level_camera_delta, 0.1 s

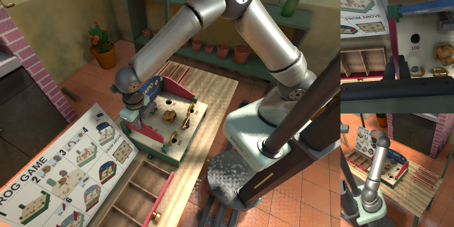R -122 551 389, 0 100 1, 47 -1 88, 7. Base. Camera 752, -1 78 63, 100 1 0

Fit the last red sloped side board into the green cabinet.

R500521500500500500493
